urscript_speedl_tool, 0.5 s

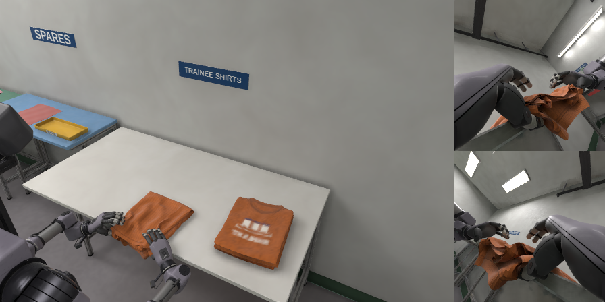R -316 1083 971, -55 32 77, -19 -95 25, 67, tips 15 6 124, 24 88 125, 5 88 125, -14 88 122, -37 88 110. L -463 1082 1048, 95 32 0, -32 95 0, 69, tips 15 -5 125, 24 -88 125, 5 -89 125, -14 -88 122, -37 -87 109. Base. Camera 1900, 1 53 85, 100 -2 0

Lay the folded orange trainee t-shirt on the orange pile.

speedl(in_tool([0.005, 0.005, 0.005, 0.00, 0.00, 0.00]), a=5) # right
rq_move(80) # right
set_thumb([0.000, 0.000, 0.000]) # right
set_index([0.000, -0.003, 0.000]) # right
set_middle([0.000, -0.003, 0.000]) # right
set_ring([0.000, 0.000, 0.000]) # right
set_little([-0.001, 0.003, -0.001]) # right
speedl(in_tool([0.002, -0.004, 0.002, 0.00, 0.00, 0.00]), a=5) # left
rq_move(79) # left
set_thumb([0.000, -0.001, 0.000]) # left
set_index([0.000, 0.000, 0.002]) # left
set_middle([0.000, 0.004, 0.000]) # left
set_ring([0.001, 0.001, 0.000]) # left
set_little([0.000, -0.001, 0.000]) # left
set_base([0.000, 0.000, 0.000])
